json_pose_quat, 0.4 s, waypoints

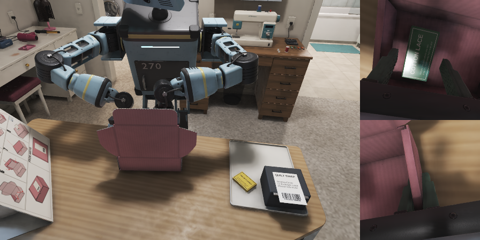R 538 -127 26, 61 -1 -80, -1 -100 1, 9. L 521 37 71, 24 1 -97, -1 -100 -1, 68. Base. Camera 1177 97 669, -80 -1 -59, -1 100 1
{"right": {"position": [0.538, -0.127, 0.026], "rotation": [0.006, 0.947, -0.001, 0.320], "gripper": 0.009}, "left": {"position": [0.521, 0.037, 0.071], "rotation": [0.005, -0.992, 0.008, -0.123], "gripper": 0.068}, "base": [0.000, 0.000, 0.000]}

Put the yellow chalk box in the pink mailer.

{"right": {"position": [0.538, -0.128, 0.021], "rotation": [0.010, 0.944, -0.002, 0.329], "gripper": 0.000}, "left": {"position": [0.516, 0.092, 0.120], "rotation": [0.010, -0.992, -0.032, -0.120], "gripper": 0.084}}
